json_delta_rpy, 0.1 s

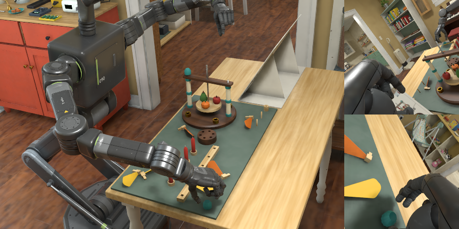R 660 -341 56, 5 6 -100, 70 71 8, 40, tips 15 19 124, 24 75 125, 6 74 125, -10 40 66, -21 39 60. L 403 452 260, 25 -46 -85, -55 66 -51, 15, tips 15 -26 124, 16 -68 125, 6 -44 74, -10 -40 66, -21 -39 60. Base. Camera 1084 -1247 955, -42 74 -52, 89 45 -8

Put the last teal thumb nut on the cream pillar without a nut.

{}
